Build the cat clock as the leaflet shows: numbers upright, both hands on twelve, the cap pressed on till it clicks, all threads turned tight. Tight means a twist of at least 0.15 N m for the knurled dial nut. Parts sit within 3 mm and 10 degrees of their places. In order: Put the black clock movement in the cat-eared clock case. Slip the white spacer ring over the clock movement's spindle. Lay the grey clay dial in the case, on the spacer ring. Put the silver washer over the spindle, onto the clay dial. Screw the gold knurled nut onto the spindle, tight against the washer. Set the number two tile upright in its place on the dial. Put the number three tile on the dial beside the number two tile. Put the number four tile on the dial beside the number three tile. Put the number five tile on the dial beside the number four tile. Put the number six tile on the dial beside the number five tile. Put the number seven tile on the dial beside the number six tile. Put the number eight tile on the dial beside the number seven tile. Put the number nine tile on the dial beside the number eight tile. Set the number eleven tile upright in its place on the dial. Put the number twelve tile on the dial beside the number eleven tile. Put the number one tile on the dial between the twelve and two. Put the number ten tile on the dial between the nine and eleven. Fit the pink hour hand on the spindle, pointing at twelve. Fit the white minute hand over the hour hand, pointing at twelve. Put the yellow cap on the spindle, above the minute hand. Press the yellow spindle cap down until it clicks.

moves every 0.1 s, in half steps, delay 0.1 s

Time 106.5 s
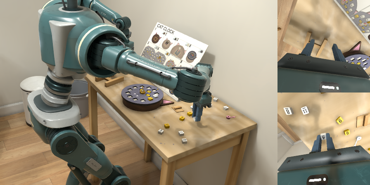C528 R566671524501600500465500594017e544598454 L487659632500600500584500445060e426582669

R395478564500486502500
R394480562500486502500
R396480562500486500500
R396480562498488500500
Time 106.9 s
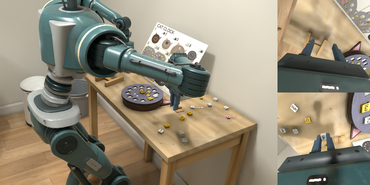C528 R544667537500600500457500590017e548598462 L487659632500600500584500445060e426582669

R395480564500488500500
R396482562500490502500e526504599
R405488556500492502500e519504602
R429500543500494500500
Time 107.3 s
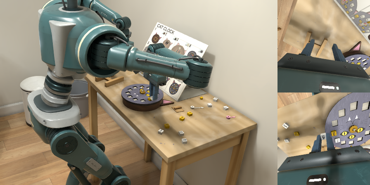C528 R522663550500600500450500586017e554599480 L487659632500600500584500445060e426582669

R455510528500496500500
R478510513
hold
hold
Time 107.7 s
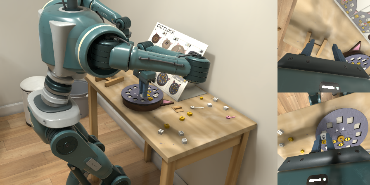C528 R513664555500600500447500585017e555601493 L487659632500600500584500445060e426582669

hold
R500500500
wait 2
R500512502
R502524502
R502526502
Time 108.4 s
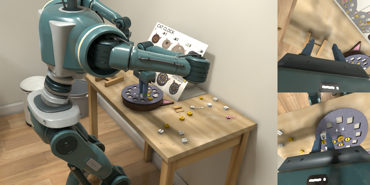C528 R513665555500600500448500585017e555602493 L487659632500600500584500445060e426582669

R502520502
R500514500
R500510500
R500506500
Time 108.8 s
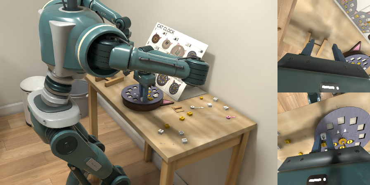C528 R513669556500600500447500585017e555604493 L487659632500600500584500445060e426582669

hold
hold
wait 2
R500500500500498502510
R500500500500500502507
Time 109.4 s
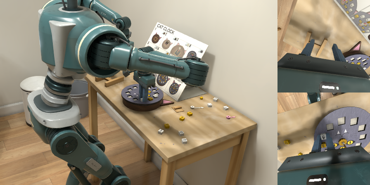C528 R513670556500600500448500585017e554605493 L487659632500600500584500445060e426582669

R500500500500500500500
hold
R501488496500496500500
R504468489500488500500
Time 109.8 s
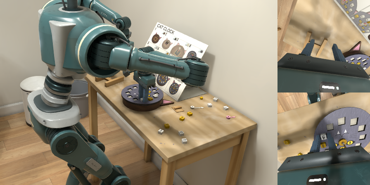C528 R513670556500600500447500585024e554605493 L487659632500600500584500445060e426582669

R511462471500470500500
R520474445500444500500
R527492429500426500500e490470410
R527506431500420500500
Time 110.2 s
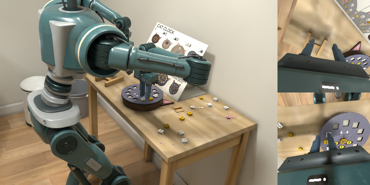C528 R516664550500600500430500571024e554600485 L487659632500600500584500445060e426582669

R524512438500418500507
R521514441498418500500
R521514443500418500500
R521514443500418498500
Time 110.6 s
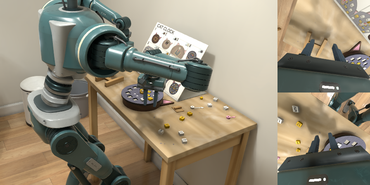C528 R521666536500600500402500521031e550597467 L487659632500600500584500445060e426582669

R521514443500418498500
R523516440500418500500
R524516438500418500500
R525518434500420500500
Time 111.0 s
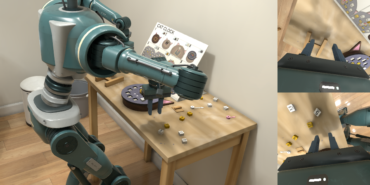C528 R526669524500600500407500463031e542596452 L487659632500600499584500445060e426582669

R524516436500430500500
R522514445500448500500
R513510463500468498500
R505504483
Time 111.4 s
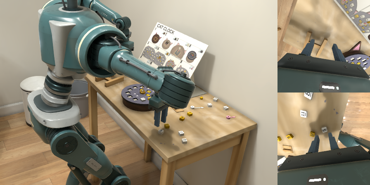C528 R531672511500600501436500423031e531594438 L487659632500600500584500445060e426582669

hold
hold
hold
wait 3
R502518502498498500500
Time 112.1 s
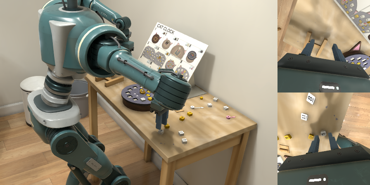C528 R532673509500600500440501420031e529594437 L487659632500600500584500445060e426582669

R502534502
R500536502
R500526500
R500514500
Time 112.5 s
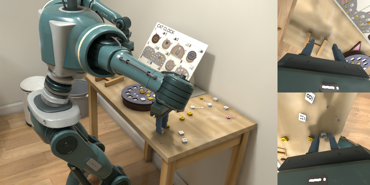C528 R532678509500600499441500419031e531596439 L487659632500600500584500445060e426582669

hold
hold
R500500500500498500479
hold
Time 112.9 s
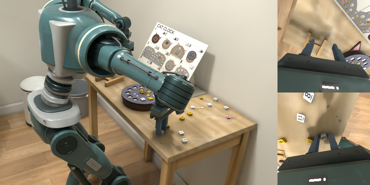C528 R532680509500600500441500419031e532596439 L487659632500600500584500445060e426582669

hold
hold
hold
hold
R500500500500500500493
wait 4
R494482511500502500500e507494503
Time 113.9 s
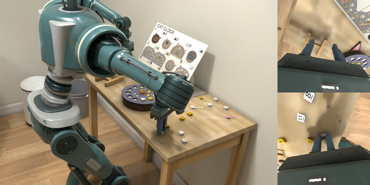C528 R532680509500600500442500419017e532596439 L487659632500600500584500445060e426582669

R485466526500506500500e518492517
R470460555500512500500e544496546
R455462580500518502500e568502582
R448464598500522500500e582502614
